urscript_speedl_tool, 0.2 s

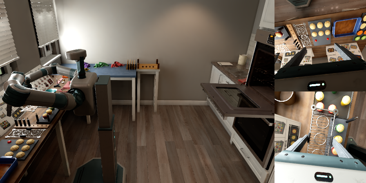R -998 900 1689, -1 97 25, 100 1 1, 110. L -863 701 1204, -33 94 0, 1 1 -100, 126. Base. Camera 1057, 0 42 91, 100 -1 0

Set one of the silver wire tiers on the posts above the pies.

speedl(in_tool([0.012, 0.212, -0.044, -0.01, 0.00, 0.02]), a=5) # right
rq_move(69) # right
speedl(in_tool([0.000, 0.000, 0.000, 0.00, 0.00, 0.00]), a=5) # left
rq_move(3) # left
set_base([0.000, 0.000, 0.00])
